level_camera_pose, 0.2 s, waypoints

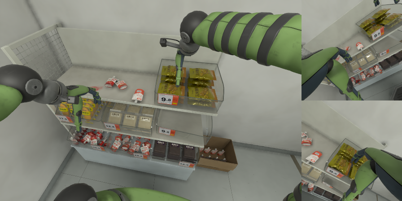R 123 345 499, 0 100 0, 18 0 98, 118, tips 15 -28 141, 23 110 144, 6 110 144. L -233 396 318, 0 100 0, -18 0 -98, 118, tips 15 27 141, 23 -110 144, 6 -110 144. Camera 1648, 0 71 70, 100 0 0
R531586375500600500518500598118t500500500i500500500m500500500 L442599329500600500482500402118t500500500i500500500m500500500

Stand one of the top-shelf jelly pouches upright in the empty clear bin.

Lm500501500
